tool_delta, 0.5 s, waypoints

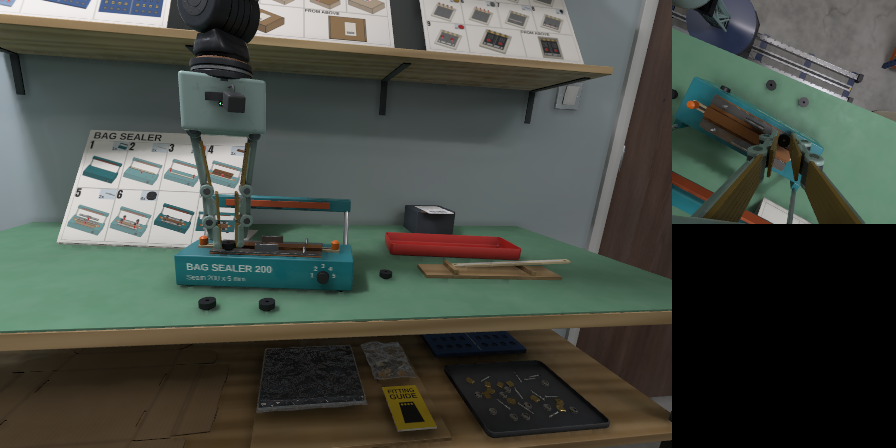R -178 142 517, 0 100 0, -93 0 -37, 22. Base. Camera 237, 1 23 97, 100 -4 0

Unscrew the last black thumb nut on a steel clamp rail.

R500500500500500498515 B500500500
